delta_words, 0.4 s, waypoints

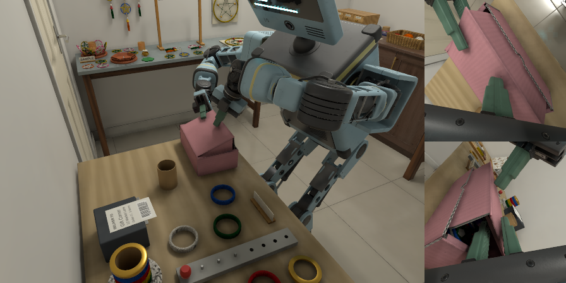R -29 524 925, 6 14 -99, -32 -94 -15, 20. L 18 492 848, -38 92 14, 79 39 -47, 0. Base. Camera 626, 0 56 83, 100 0 0

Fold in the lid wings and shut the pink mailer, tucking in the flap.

R left 1 up 5 away 31 tipaway 0 close 1 L right 0 tipaway 0 open 1 B500500500
